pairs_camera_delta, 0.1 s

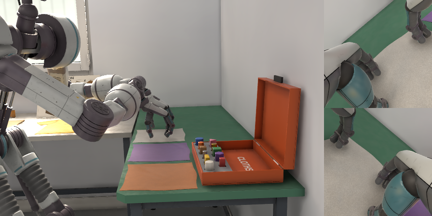R -15 124 1704, 5 98 18, 98 -9 18, 55, tips 21 20 153, 30 95 154, 6 96 154. L -10 90 1876, 5 98 18, -98 2 17, 58, tips 21 -19 153, 30 -97 155, 6 -98 155. Camera 461, -4 -98 -18

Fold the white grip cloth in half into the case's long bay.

R: position x=+1 y=+10 z=+2 rotation rx=+0.0 ry=+0.0 rz=-0.2 grip=-1 thumb thumb_x=+0 thumb_y=+0 thumb_z=+0 middle middle_x=+0 middle_y=+0 middle_z=+0 | L: position x=+1 y=+10 z=+2 rotation rx=+0.0 ry=+0.0 rz=-0.1 grip=+1 thumb thumb_x=+0 thumb_y=+0 thumb_z=+0 index index_x=+0 index_y=+0 index_z=+0 middle middle_x=+0 middle_y=+0 middle_z=+0
